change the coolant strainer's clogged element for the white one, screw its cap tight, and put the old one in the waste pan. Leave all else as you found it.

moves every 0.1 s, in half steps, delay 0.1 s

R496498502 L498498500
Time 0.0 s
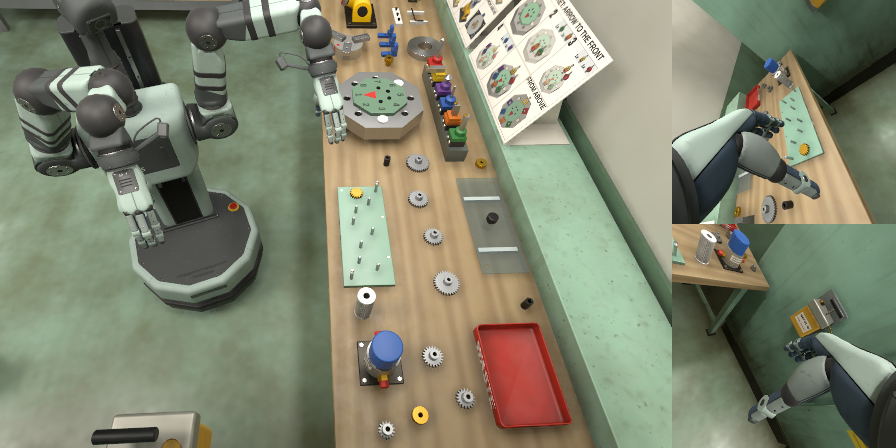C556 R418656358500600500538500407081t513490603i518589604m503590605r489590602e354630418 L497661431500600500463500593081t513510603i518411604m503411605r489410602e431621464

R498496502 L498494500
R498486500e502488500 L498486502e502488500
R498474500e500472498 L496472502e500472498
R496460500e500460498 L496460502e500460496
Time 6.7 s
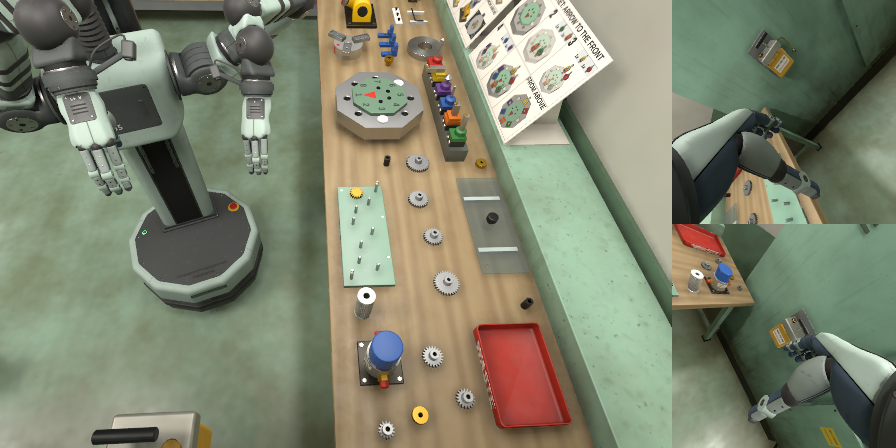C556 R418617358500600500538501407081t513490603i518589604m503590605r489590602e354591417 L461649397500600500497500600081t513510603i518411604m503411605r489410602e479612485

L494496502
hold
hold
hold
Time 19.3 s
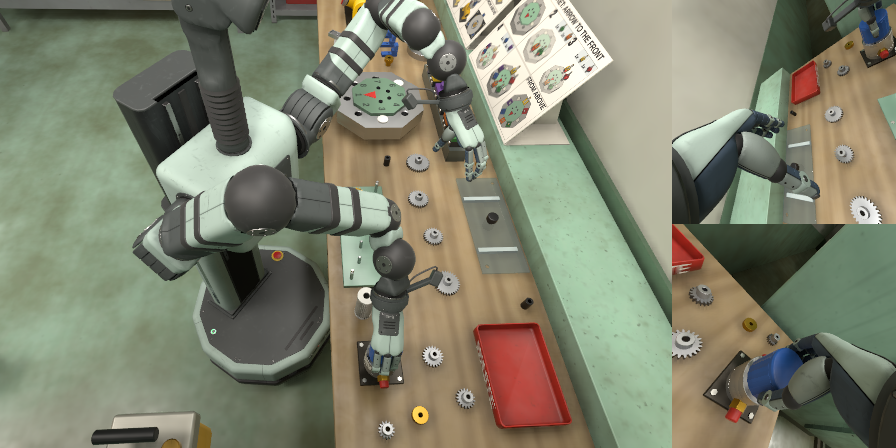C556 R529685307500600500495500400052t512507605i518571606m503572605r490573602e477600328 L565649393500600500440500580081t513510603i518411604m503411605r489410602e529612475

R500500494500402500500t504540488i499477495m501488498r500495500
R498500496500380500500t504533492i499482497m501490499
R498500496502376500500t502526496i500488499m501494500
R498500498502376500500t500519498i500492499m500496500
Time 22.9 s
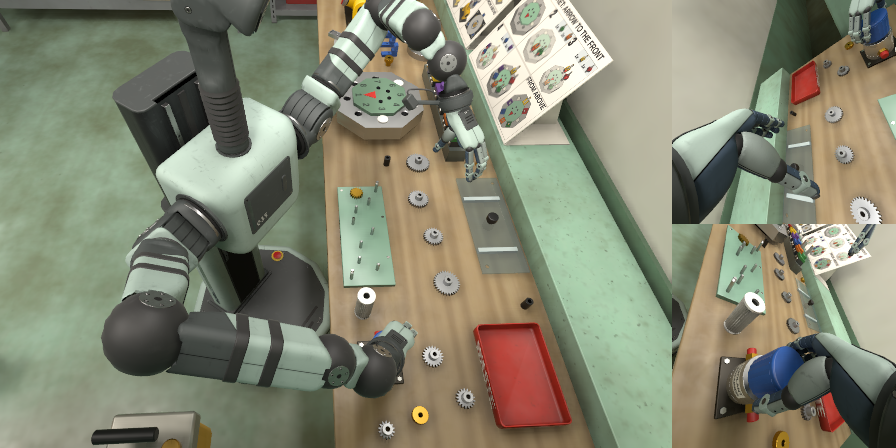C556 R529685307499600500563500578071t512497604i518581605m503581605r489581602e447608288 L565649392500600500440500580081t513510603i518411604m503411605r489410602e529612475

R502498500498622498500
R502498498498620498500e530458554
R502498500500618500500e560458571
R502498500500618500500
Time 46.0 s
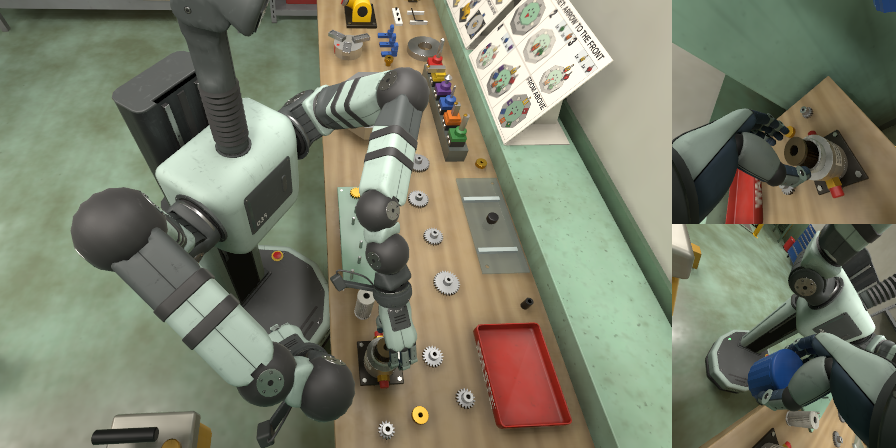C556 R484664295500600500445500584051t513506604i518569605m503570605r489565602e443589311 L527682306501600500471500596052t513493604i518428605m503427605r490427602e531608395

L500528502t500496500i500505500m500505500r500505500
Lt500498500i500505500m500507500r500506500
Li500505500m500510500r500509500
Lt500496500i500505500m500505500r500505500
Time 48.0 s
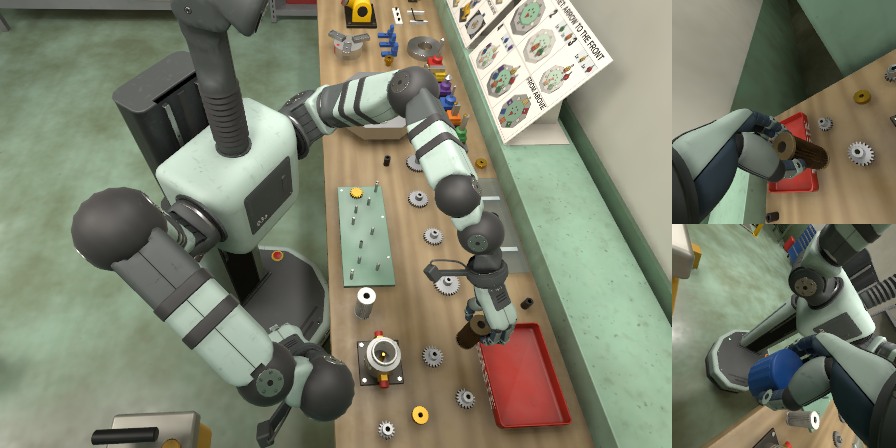C556 R484664295500600500445500584051t512506604i518569605m504571605r490565602e443589311 L568672311500600500450500587032t513483604i518439606m504440606r490445602e537611400

L600542518500484498500t502475493i499516496
Rt502533493m500490498 L567544515500488500500t502473491i499517495m500509497r500501500
Ri499481497 L531526508
Lt502474492i499516496m501509498
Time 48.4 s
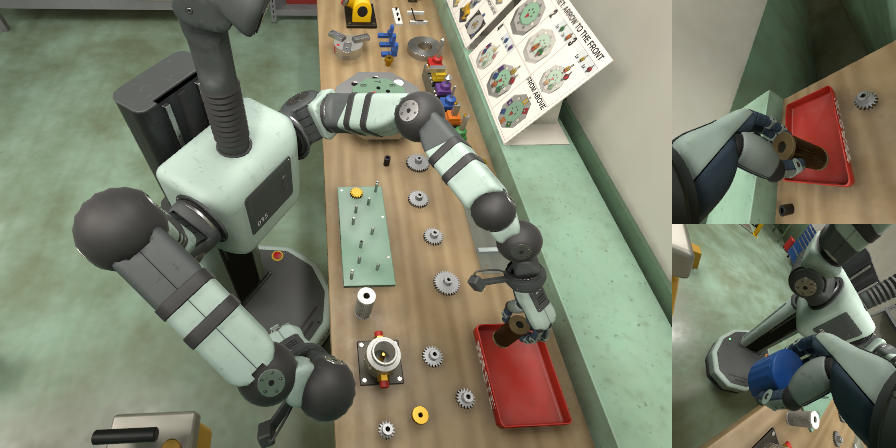C556 R484664295500600500445500584051t512506605i518569605m503570605r490565602e443589311 L591681314500600501440499580030t513482604i518439605m503440605r490446602e541620396

Lt502475493
Lt502477493i499515496
Lt501479495i499514497m501508498
Lt501483496i499512497m501507498
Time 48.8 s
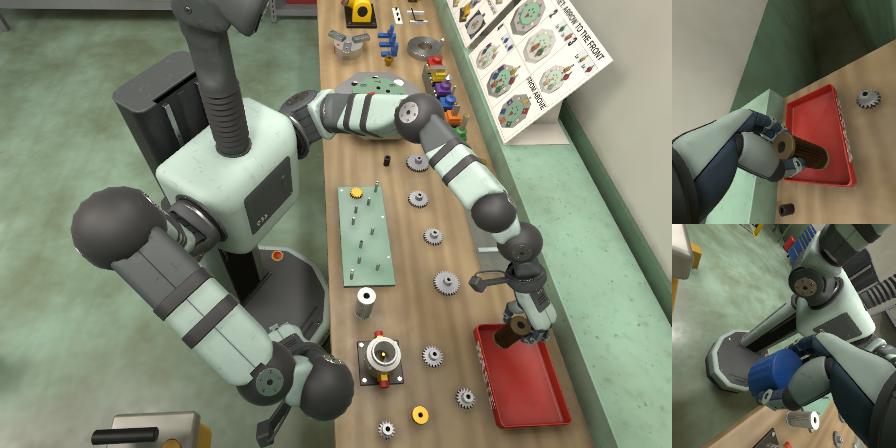C556 R484664295500600500445500584051t512506605i518569605m503570605r490565602e443589311 L591681314500600501440500580030t513482604i518439605m503440606r490446602e541621395

Lt501485496i499511498
L498500502t501486497i499510498m501506498
hold
Lt501482496i500512497
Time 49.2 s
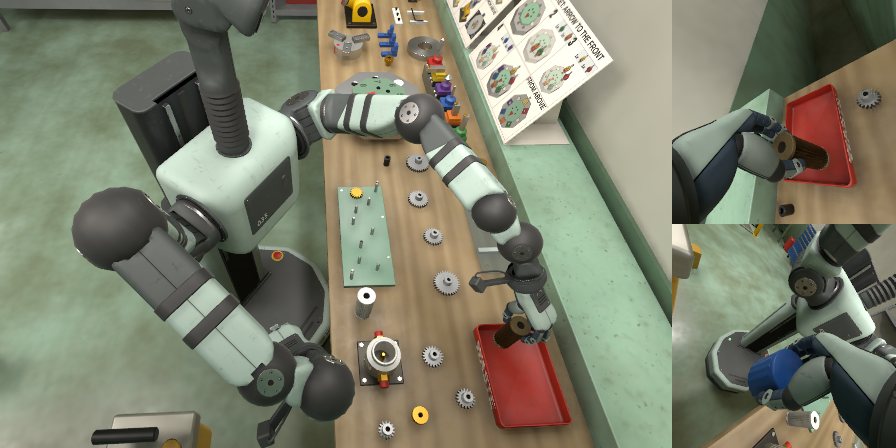C556 R484664295500600500445500584051t512506605i518569605m503570605r490565602e443589311 L591681314500600501440500580031t513483604i518439606m503440606r490446602e541621395

Lt501480495i500513497m500507498
Lt501479495
L498508502
L498520502t501480495
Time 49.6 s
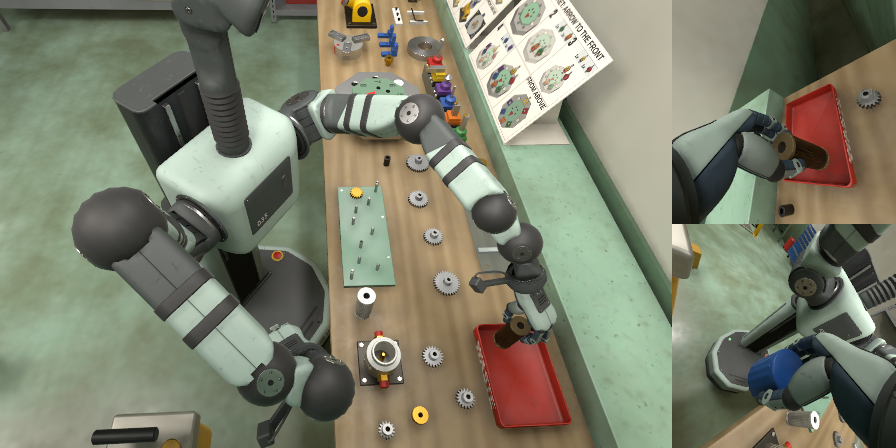C556 R484664295500600500445500584051t512506605i518569605m503570605r490565602e443589311 L591681314500600501440500580030t513483605i518439606m503440606r490446602e541621395

L500530502t501481495
L500534502e514528501
L498536504e514526501
L498530504t501484496i499510497m501506498
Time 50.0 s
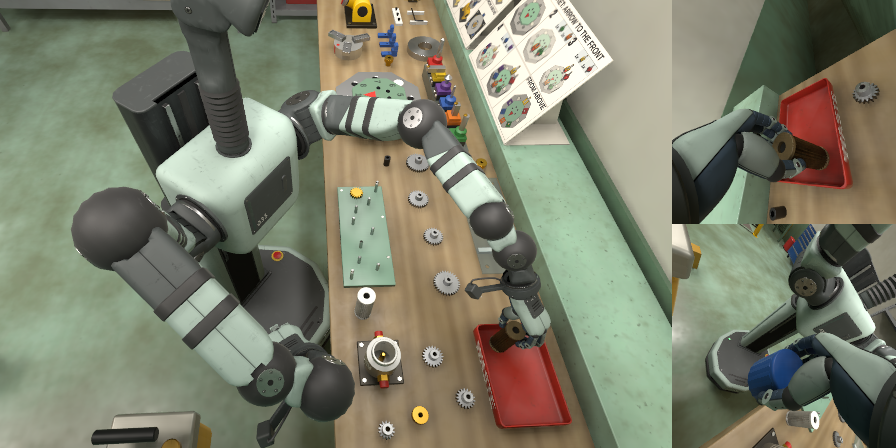C556 R484664295500600500445500584051t512506605i518569605m503570605r490565602e443589311 L591688314500600500440500580030t513483605i518439606m503440606r490446602e543624395

L498518504t500493499i499504499m500502499
L498506502500498498500t500501500i500499500m500499500
Lr500499500
Li500499500m500499500r500498500
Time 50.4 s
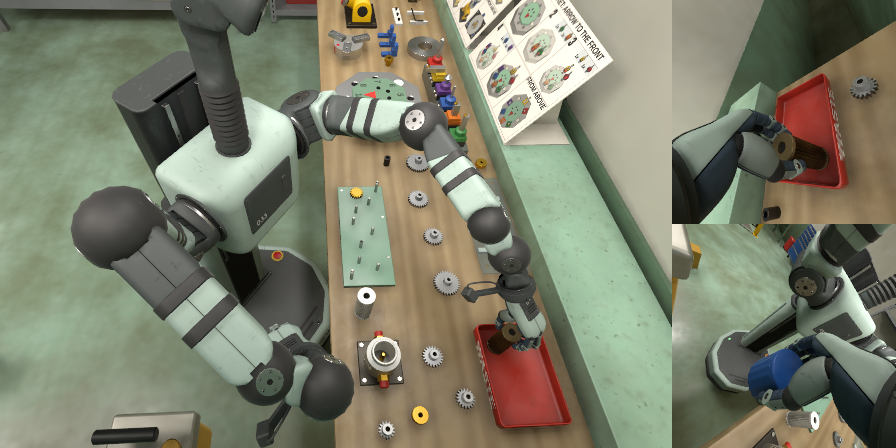C556 R484664295500600500445500584051t512506605i518569605m503570605r490565602e443589311 L591691314501600500439500579032t512484605i518439605m503440605r490446602e544626396

Lt500500499i500499500m500499500
Lt500502500i500498500m500497500r500497500
Lt500505500i500494500m500494500r500493500
L498490504t500503500i500497500m500497500r500494500
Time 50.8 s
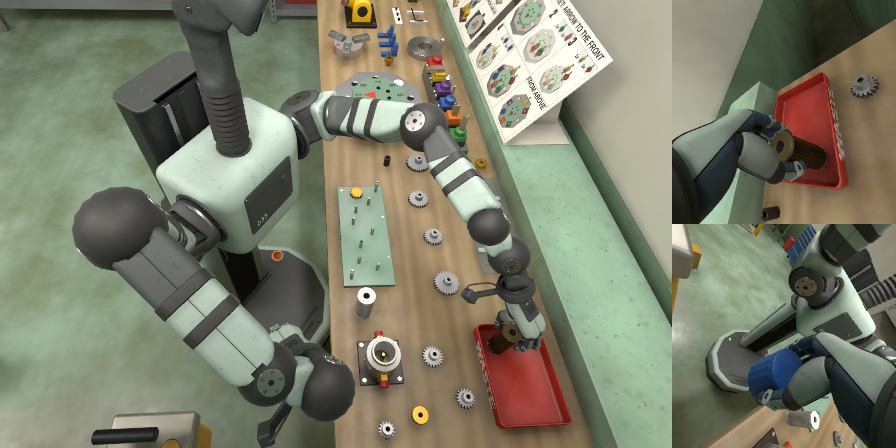C556 R484664295500600500445500584051t512506605i518569605m503570605r490565602e443589311 L591691314501600501439500579036t512485604i518437605m503438606r490444602e544626395

L498462504t500504500i500495500m500495500r500489500
L492436505t500505500i499494500m500494500r500488500
L471424508498502500500t500507500i499493500m501492500r500489500
L441436515498504500500t500505500r500493500
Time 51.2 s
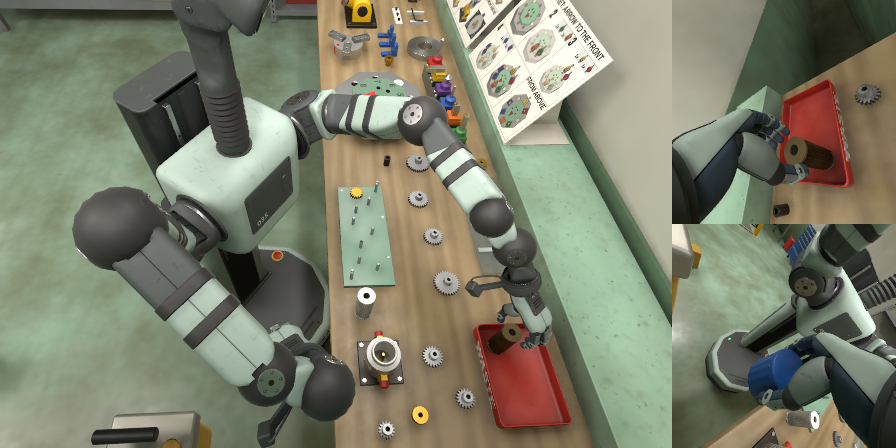C556 R484664295500600500445500584051t512506605i518569605m503570605r490565602e443589311 L590683314501600500439500579049t512491604i518429606m503430606r490431602e543623396

L408462528500506500500
L380486534500510500500
L369496537500510502500
L366498535500510502500e491468543
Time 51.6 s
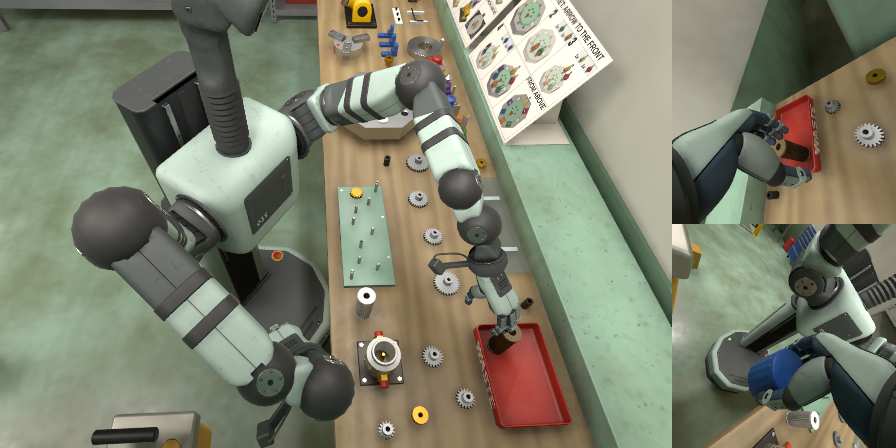C556 R484664295500600500445500584051t512506605i518569605m503570605r490565602e443589311 L570676320501600500443501582056t512495604i518426605m504426606r490426602e541611406

L366498533502510500500e486472531
L366498533502512500500e482472520
L366498533502512500500e475470512
L372500532500510502500
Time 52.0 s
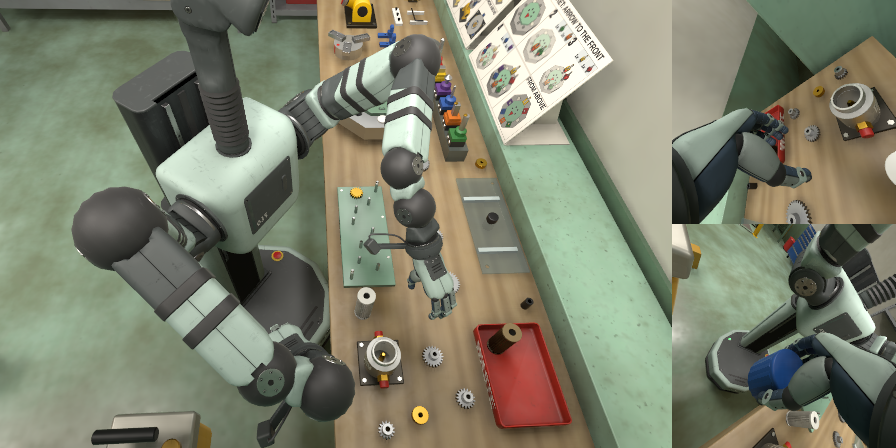C556 R484664295500600500445500584051t512506605i518569605m503570605r490565602e443589311 L542676328501600500450500586056t512495604i518426605m504426606r490426602e538604414

L392510531500508500500
L420514529500506500500
L455510518
L483504507
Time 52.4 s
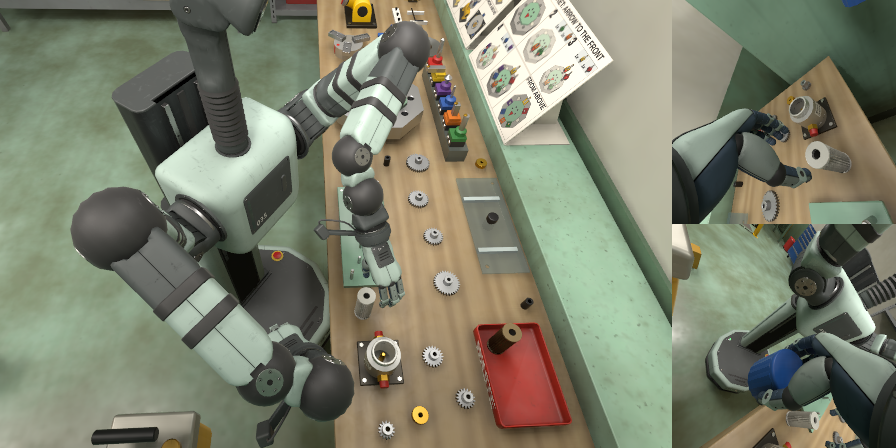C556 R484664295500600500445500584051t512506605i518569605m503570605r490565602e443589311 L523677334501600500454501589056t512495604i518426605m504426606r490426602e532599415

L494502502
hold
hold
L496522500t500499500m500501500
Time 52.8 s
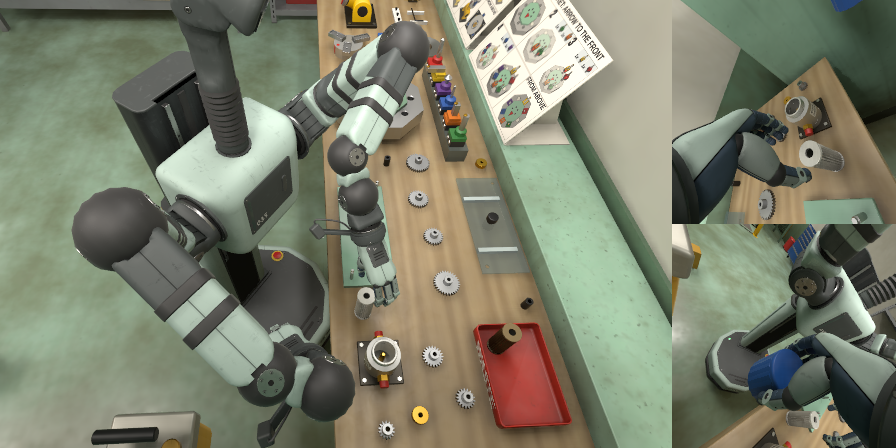C556 R484664295500600500445500584051t512506605i518569605m503570605r490565602e443589311 L521678334501600500454500589056t512495604i518426605m504426606r490426602e531598414

L492546499500502502500t500497500r500501500
L494552498t501492500i500503500m500502500
L498544498t500498500i500502500m500503500r500503500
L500536502t500496500i500505500m500506500r500506500
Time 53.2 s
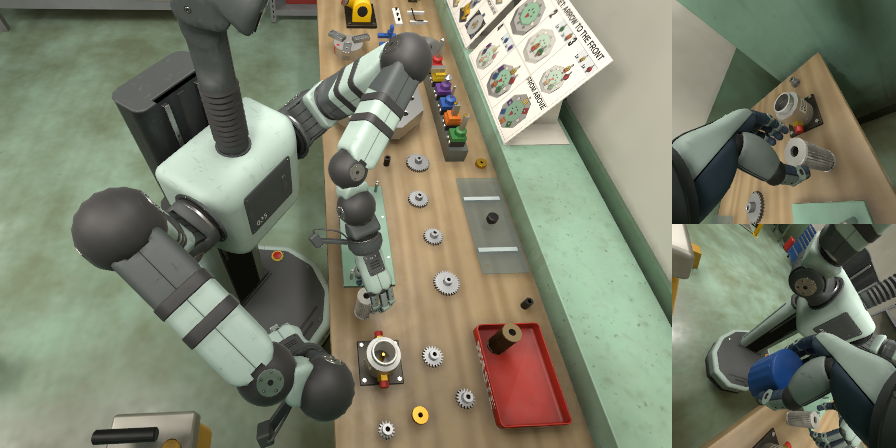C556 R484664295500600500445500584051t512506605i518569605m503570605r490565602e443589311 L520687334500600500455500589051t513491604i517427605m504427606r490427602e533601410

L498530504t500495500i500508500m500508500r500509500e513520483
L498516502t500491500i500510500m500510500r500510500e509514489
L498506502t500489500i500511500m500511500r500511500e504508494
Lt500497499i500503499m500502499r500505500e500502498
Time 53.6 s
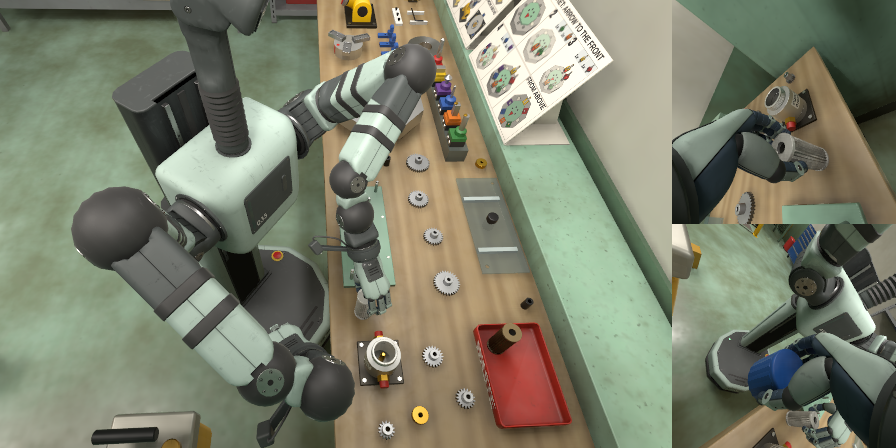C556 R484664295500600500445500584051t512506605i518569605m503570605r490565602e443589311 L520692334499600500455500589035t513485605i517436606m504437606r490437602e535604407

Lt501483496i500509498m500505498r500504500
Lt503467488i500517495m500509497
Lt505459481i499523492m500513495
L500492502t504462482
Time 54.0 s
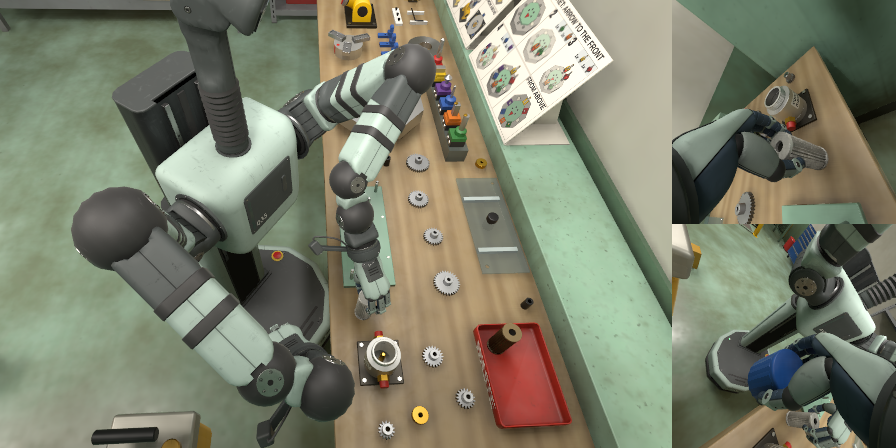C556 R484664295500600500445500584051t512506605i518569605m503570605r490565602e443589311 L520692334500600500455500589030t513480604i518439605m503438605r490442602e535604407

L500458502t505461481i499526491m501517494r500503500
L500420500
L501394488496502498500
L507390467492504497500t504463482i498525492m500516495e482476528
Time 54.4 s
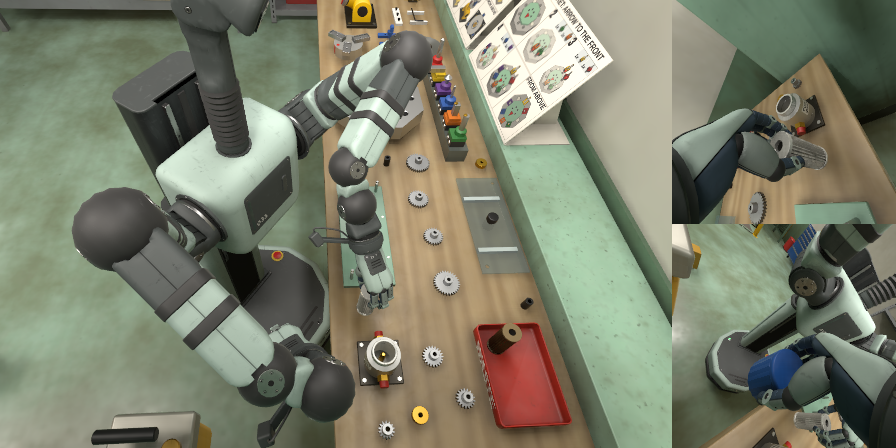C556 R484664295500600500445500584051t512506605i518569605m503570605r490565602e443589311 L520681333500600500455500589029t513480604i519439605m504438605r490445602e533601411

L517414436479514492500t504465483i498523492
L527448412469522486500t504466485i498522493m500515496
L529484415469520486500t503468486
L523508434475516490500t503469487i499521493
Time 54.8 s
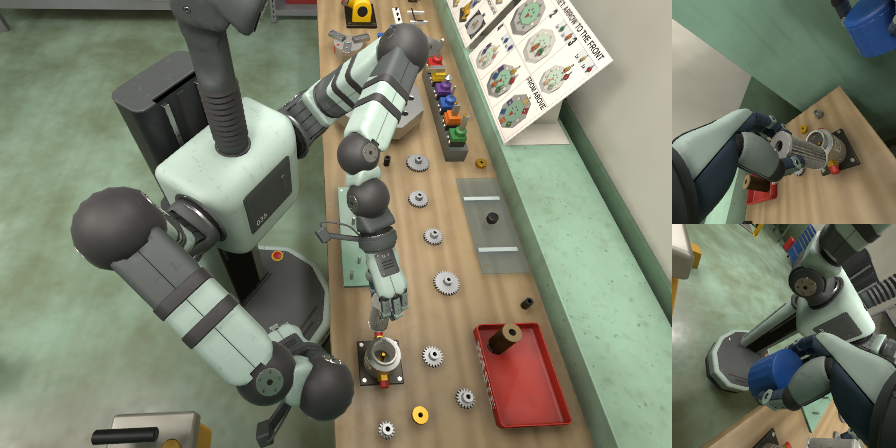C556 R484664295500600500445500584051t512506605i518569605m503570605r490565602e443589311 L524666318505598483466518592029t513480604i518439605m503438606r490445602e532599413

L511514463485510493500t503470488i499521494m501514495
L503506486494504496500t503471489i499520495
Li498519495m500513496
L498500502498500500500t502472490
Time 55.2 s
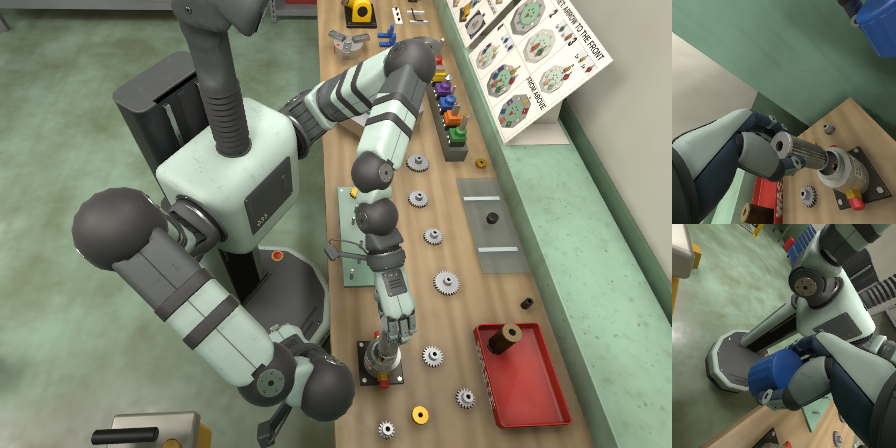C556 R484664295500600500445500584051t512506605i518569605m503570605r490565602e443589311 L526668310508596474472527592029t513480604i518439606m504438606r490445602e535603409

Lt502473490i499518495m500512496
Lt502474491i500517495
L500500502t501475491
L498510500t501475492m501511497
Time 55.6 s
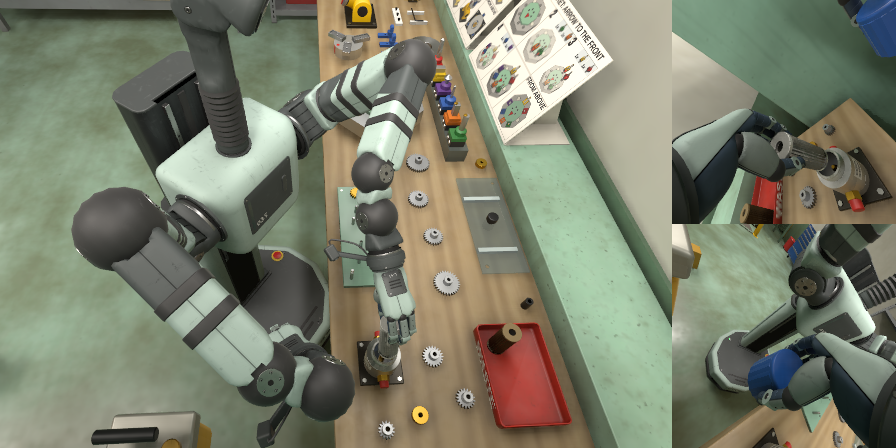C556 R484664295500600500445500584051t512506605i518569605m503570605r490565602e443589311 L526668310508596474472527592030t513481604i518439605m503438606r490445602e535604409

L496522498502500500500
L496522500t502473490m501511496
L498514504
L497506510t503471489i499517495m501512496
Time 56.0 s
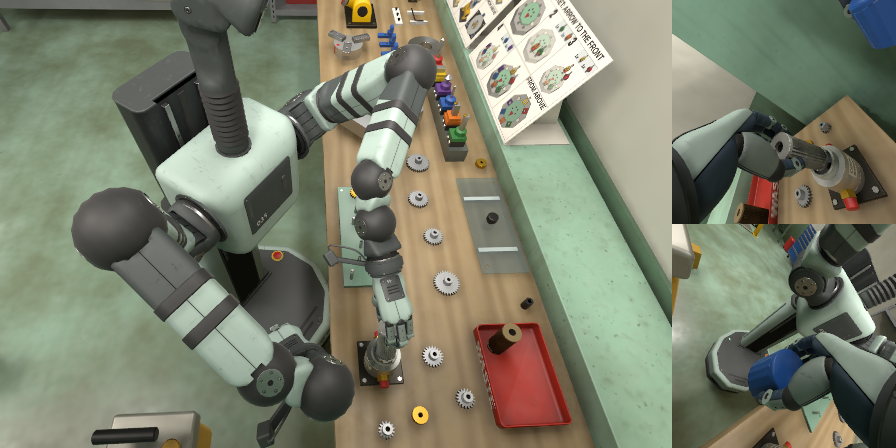C556 R484664295500600500445500584051t512506605i518569605m503570605r490565602e443589311 L526672309508596475472526592030t512481604i518440605m503438606r490445602e535605407

L495502512t503468487i499519494
L497500510502500502500t503467487i499520494m500513496
L498502506504500502500
L502504498510500503500
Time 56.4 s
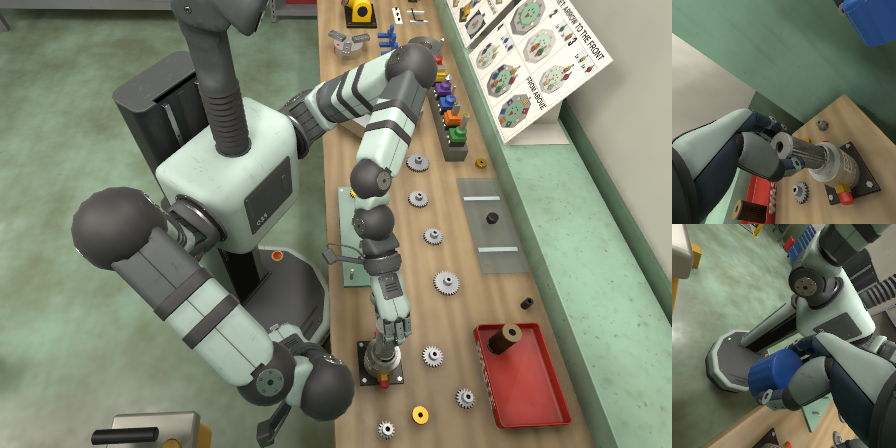C556 R484664295500600500445500584051t512506605i518569605m503570605r490565602e443589311 L525673311507597475472526592029t513481604i518439605m504438605r490445602e536605408

L503508490516500505500t503468487
L507512481525498508500t503469488i499519494
L506514479527498510500t503470488m501512496
L503508488519500507500t503471489i499518495
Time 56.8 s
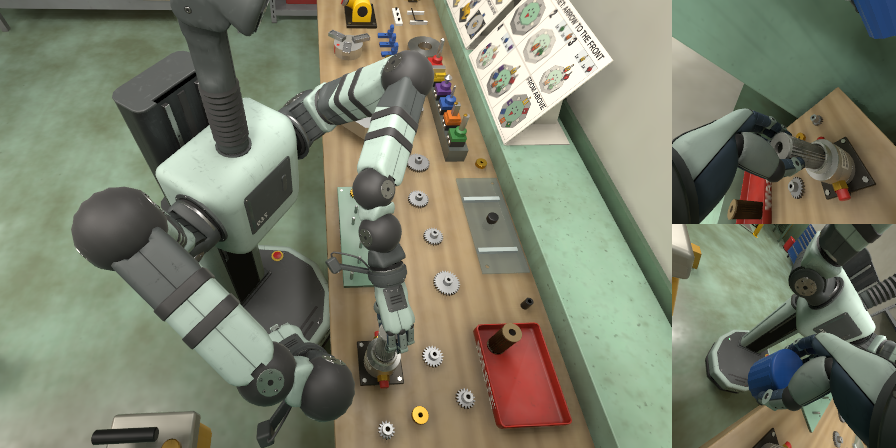C556 R484664295500600500445500584051t512506605i518569605m503570605r490565602e443589311 L526675308503599489471511595029t512481604i517440605m503438605r490445602e533605403

hold
hold
hold
hold
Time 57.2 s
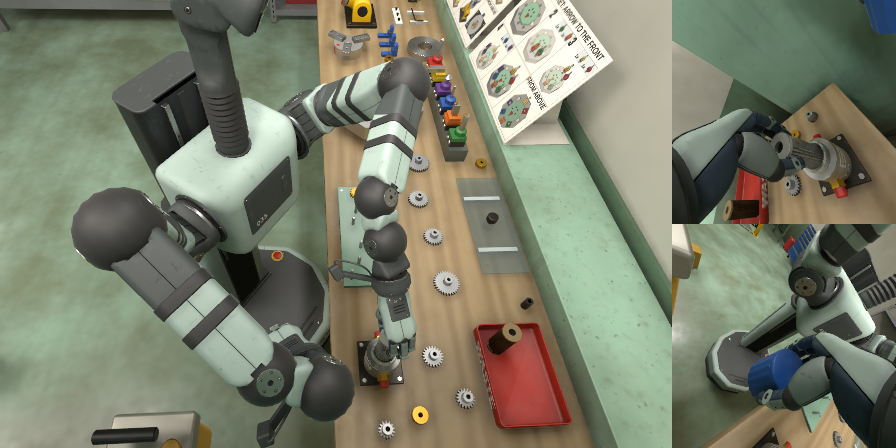C556 R484664295500600500445500584051t512506605i518569605m503570605r490565602e443589311 L527676307501600495471506595030t513481604i517439605m503438605r490445602e532606399

L502514494506500504500
L503528490512500505500
L501538492510500503500
L502540498
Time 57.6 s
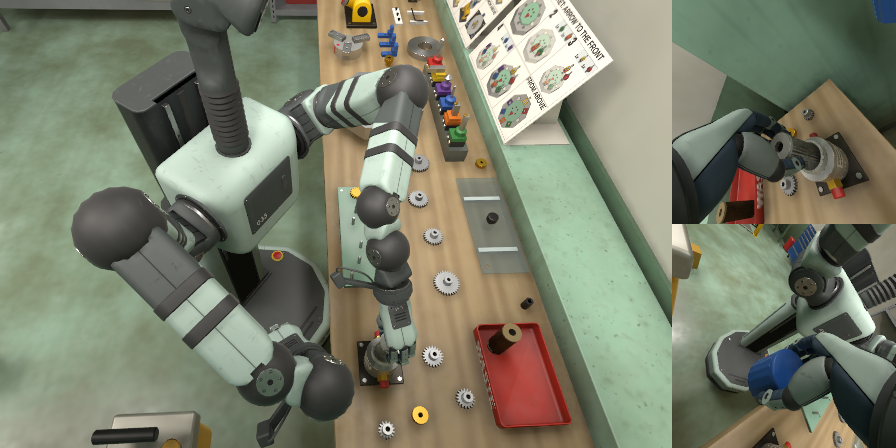C556 R484664295500600500445500584051t512506605i518569605m503570605r490565602e443589311 L527680306499600500471500596030t513481604i517439605m503438605r490445602e531608396

L500532504
L500522504500500500500
L500514502
L500510500t501478494i500513497m501509498e508514495
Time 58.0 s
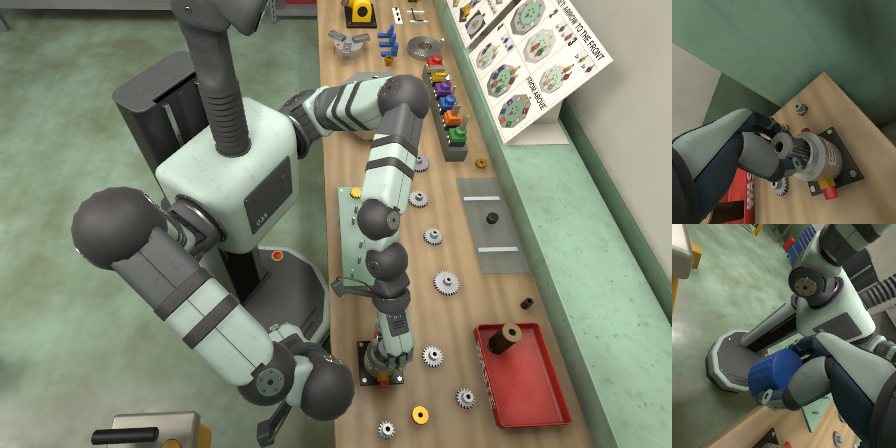C556 R484664295500600500445500584051t512506605i518569605m503570605r490565602e443589311 L527686306499600501471498596030t513481604i517439605m503439605r490445602e532610394

L500504502500498500500t500492498i500505499m500503499
Lt499500500i500499500m500499500
Lt500500499r500499500
Lt500500499i500499500m500499500r500498500
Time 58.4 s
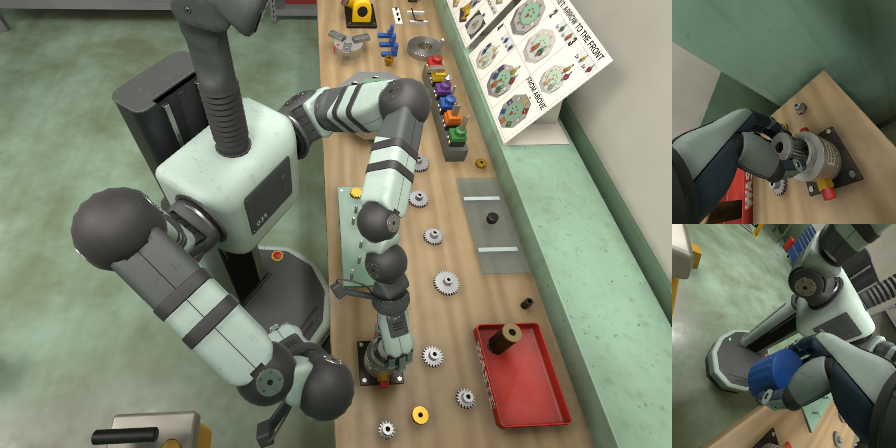C556 R484664295500600500445500584051t512506605i518569605m503570605r490565602e443589311 L527687306499600501470498595033t513484604i517438605m503437605r490445602e533612393

Lt500499500i500499500m500499500
Lt500502500i500497500m500497500r500496500
Lt500507500i500493500m500494500r500492500
Lt500511500i500491500m500491500r500488500
Lt500508500r500488500
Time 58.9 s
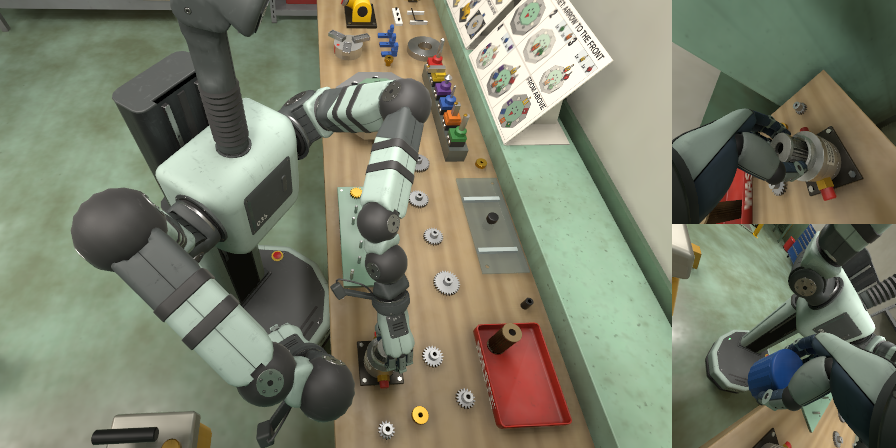C556 R484664295500600500445500584051t512506605i518569605m503570605r490565602e443589311 L527687306499600502470498595042t513488604i517433605m503433605r490438602e533612393

Lt500503500i500497500m500497500
L498494502
L498468502t500502500i500498500m500498500r500496500
R506498505500498498500 L501442508
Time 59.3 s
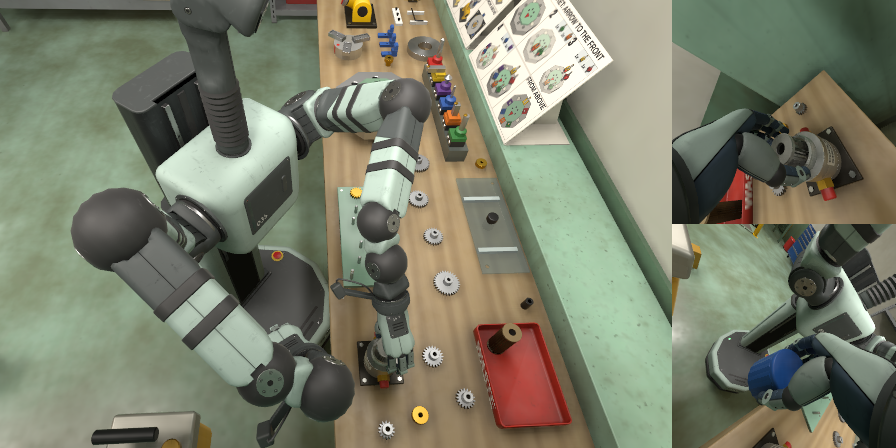C556 R484664295500600500445500584051t512506605i518569605m503570605r490565602e443589311 L527687306499600502470498595052t513493604i517429605m503428605r490429602e533612393

R537500513500484498500 L513432531
R576502522498466500500 L529440560
R607506531498452502500 L549464590
R623508536500446500500e609546505 L563486613
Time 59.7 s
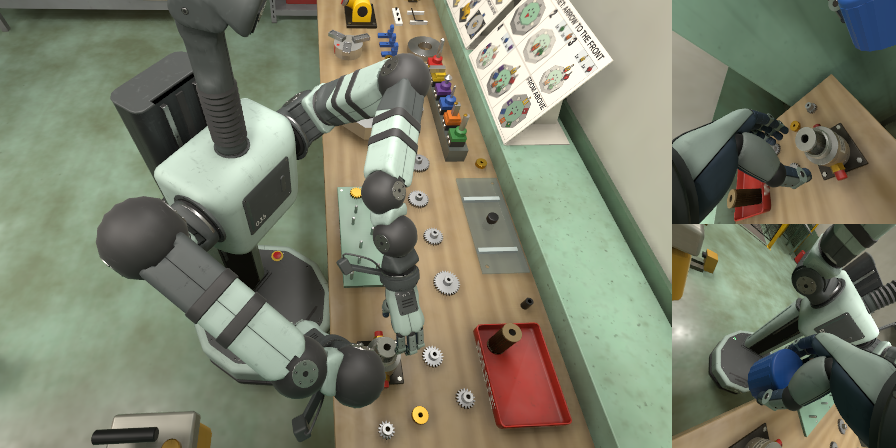C556 R494665297500600500433500574051t512506605i518569605m503570605r490565602e449591310 L531674313499600501470499595056t513495604i517427605m503426605r490426602e532606401

R625508536500444500500 L566496621
R619508534500444500500 L562498621500500500500e538514621
R601518530500452498500 L560498622e530524624
R578530522500464498500 L562498621
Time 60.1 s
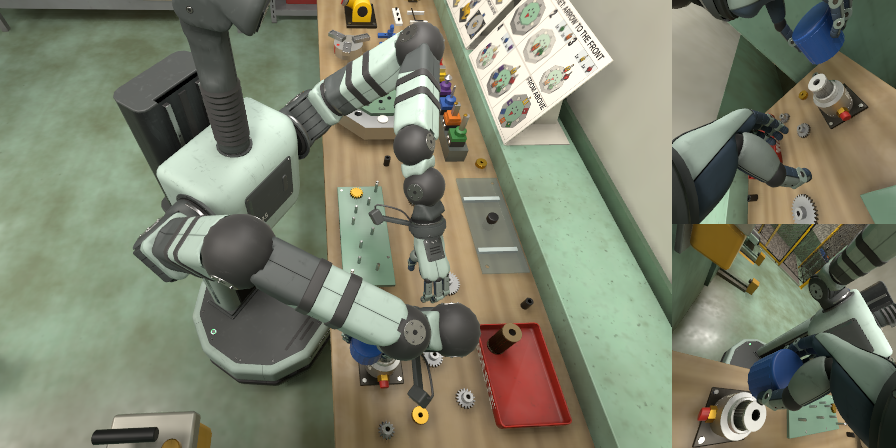C556 R517666303499600500411499546051t512506605i518569605m503570605r490565602e472603312 L544673335499600501470499595056t513495604i517427605m503426605r490426602e541605426

R543542513500480498500 L562496621
R514548505500492498500 L560496620
R498546498m501490499r500495499 L555498608500500500500
R494538498 L545498589
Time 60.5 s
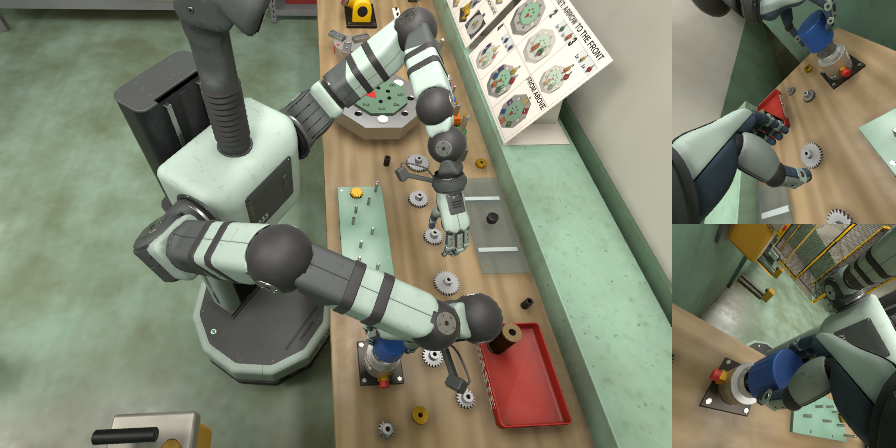C556 R529676306500600500404500529051t512506605i518569605m503570605r490565602e483613315 L560673363499600501470499595056t512495604i517427605m503426605r490426602e543611452

R496524498 L526500552
R498510498 L507498517
L498498500
hold
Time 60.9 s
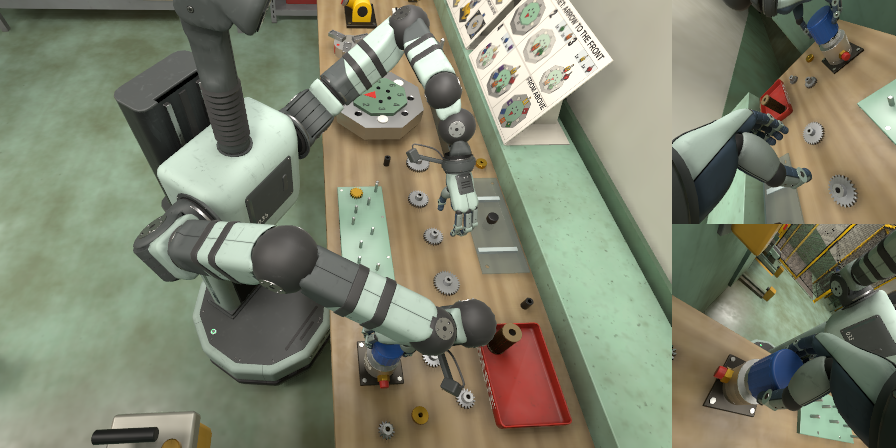C556 R529681306500600500404500529051t512506605i518569605m503571606r489564602e485615315 L565673372499600501470499595056t512495604i517427605m503426605r490426602e542616463

hold
hold
hold
hold
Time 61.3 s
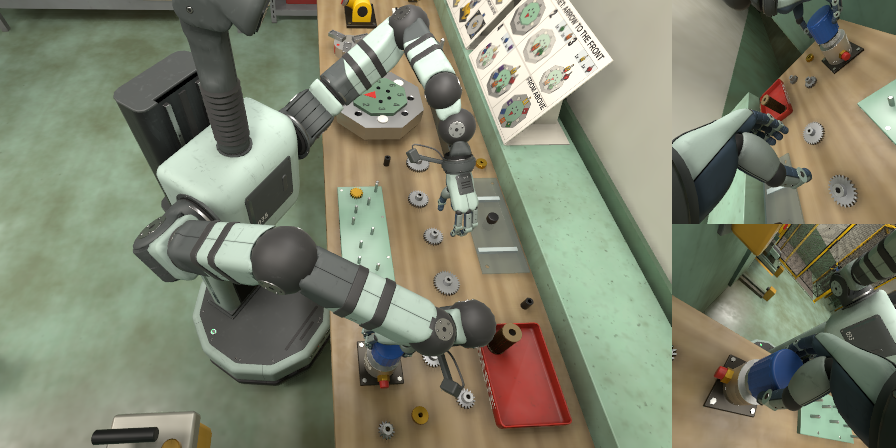C556 R529680306500600500404500529051t512506605i518569605m503571606r489564602e485615315 L565673372499600501469499595056t512495604i517427605m503426605r490426602e542616463

R494500496 L496498496
hold
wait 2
R496502500
R494506500
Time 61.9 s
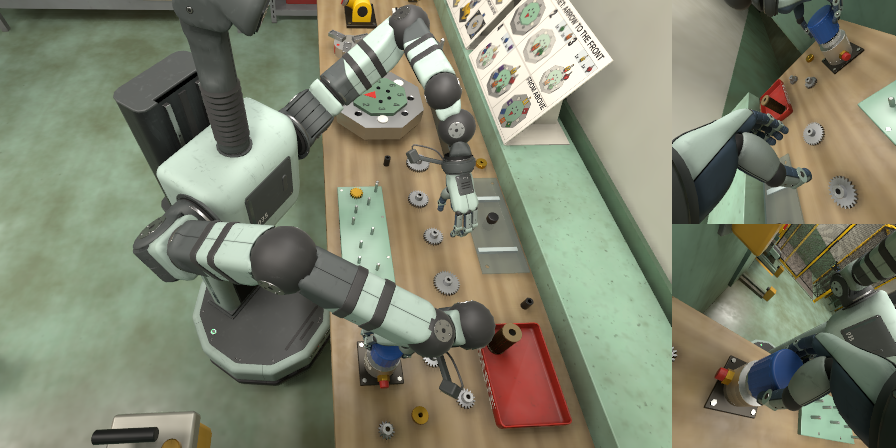C556 R528681306500600500404500529051t512506605i518569605m503571606r489564602e484614315 L565672372499600501469499595056t512495604i517427605m503426605r490426602e542616462

R494508500
R496508500
R498508500
R498506500
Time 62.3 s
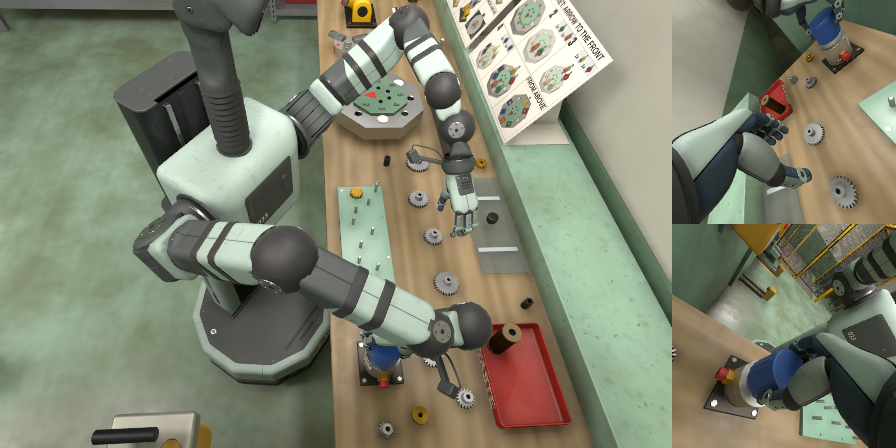C556 R528682306500600500404500529051t512506605i518569605m503571606r489564602e485615316 L565672372499600501469499595056t512495604i517427605m503426605r490426602e542616462

hold
R496500498
R496500498500500500500
hold
R496500498500508500500
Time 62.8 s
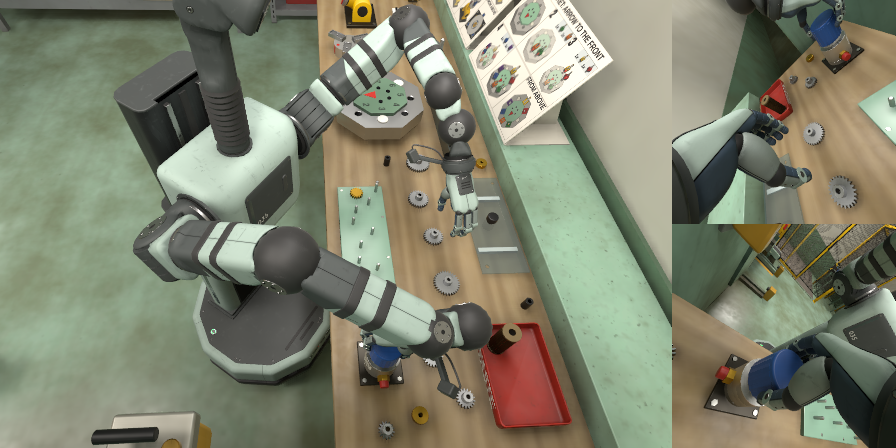C556 R528683306500600500404500529051t512506604i518569605m503571606r489564602e485615316 L565672372499600501469499595056t512495604i517427605m503426605r490426602e542616462

R496500498500550498500
R494498500500594498500
R496498500500618498500
R496500500500624500500
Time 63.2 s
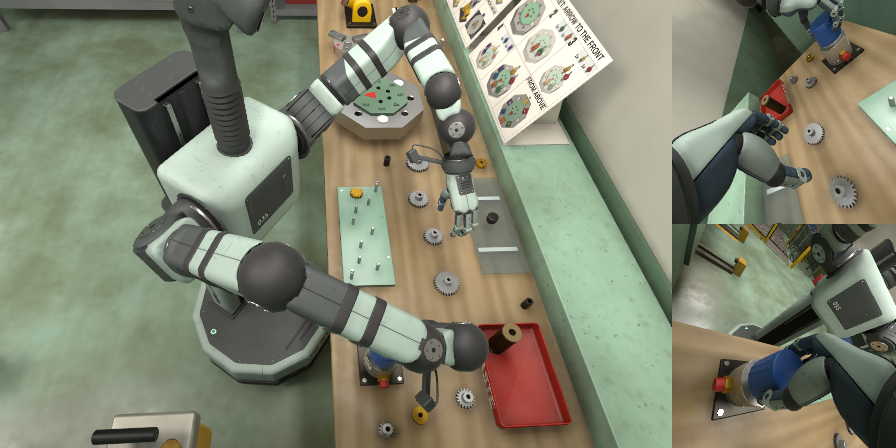C556 R528683306500600500426500568051t512506604i518569605m503571606r489565602e481615309 L565672372499600501469499595056t512495604i517427605m503426605r490426602e542616462

R498500502500626498500
R498500502500624498500
R500500500500624498500e401484442
R500500500500626500500
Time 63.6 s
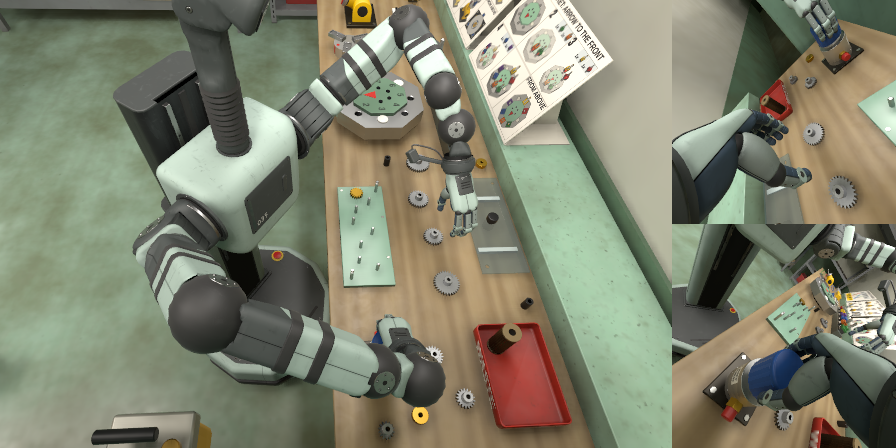C556 R528683307500600500507500600051t512506604i518570605m504571606r489565602e464611295 L565672372499600501469499595056t512495604i517427605m503426605r490426602e542616462

R500500500500626500500
R500500500498624500500
R500500498498624500500
R500500498498624500500
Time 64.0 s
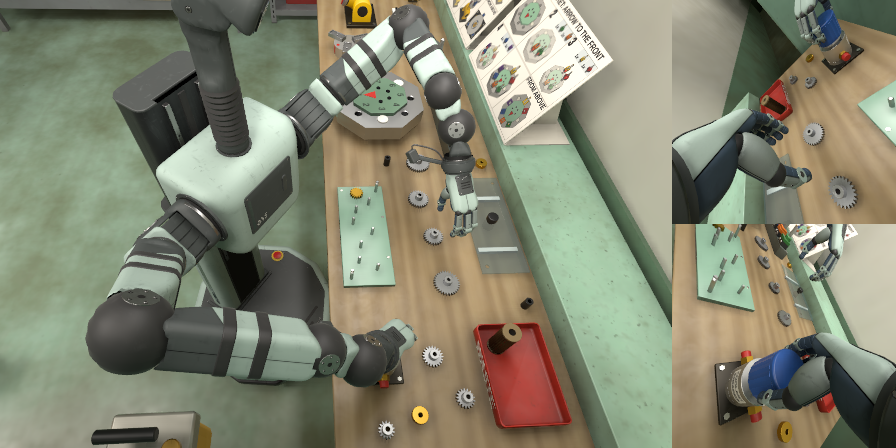C556 R528683308499600500582501557051t512507604i518570605m504571606r489565602e445607288 L565672372499600501469499595056t512495604i517427605m503426605r490426602e542616462

R500500498498624500500e505460540
R498500496498620500500
R498500496498618500500e564464569
R496500496498620500500
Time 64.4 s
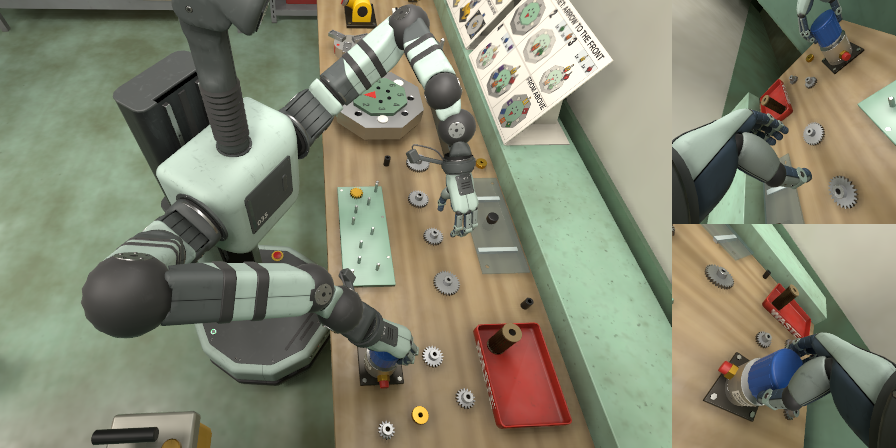C556 R529683307500600501597501475051t513507605i518570606m504571606r489565602e445600296 L565672372499600501469499595056t512495604i517427605m503426605r490426602e542616462

R496500494498622500500
R496500494498622500500t500527495i498484497m500491498r501496499
R494500495498624500500t499512499i499493499m500496499r500499500
R494500496500622500500t499500500i500501500m500501500r500501500e592530593
